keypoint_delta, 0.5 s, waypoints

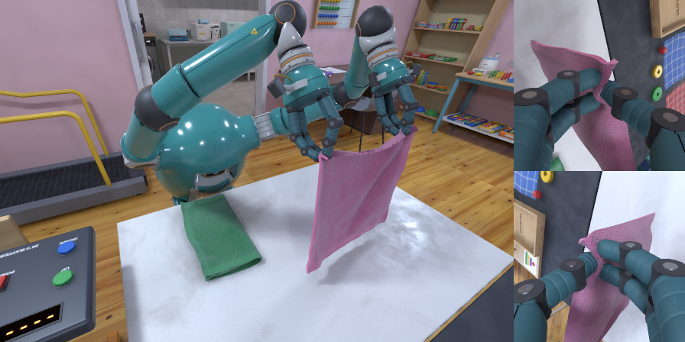R 122 206 382, 29 80 -53, -62 58 52, 0, tips 0 -9 146, 12 6 147, -12 6 147. L 325 206 496, 29 79 -53, 11 -58 -81, 0, tips 0 9 147, 12 -6 147, -12 -6 147. Base. Camera 1279, 2 55 83, 100 -3 0

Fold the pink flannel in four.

R489520519499503504499502504t500523488i500484492m500483492 L490521519499500499498505507t500475487i500518491m500516492 B500500500
